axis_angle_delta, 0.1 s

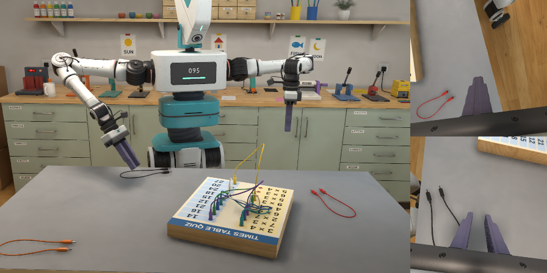R 285 -283 78, 30 48 -83, 85 -52 1, 27. L 360 356 211, 0 0 -100, -91 42 0, 0. Base. Camera 1744 -385 660, -92 25 -30, 26 97 1

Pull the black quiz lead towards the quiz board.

right position: -4.1 -3.2 -1.2; rotation: -0.76 0.61 0.20 2.3
left position: 0.0 0.0 0.0
base: 0.0 0.0 0.0
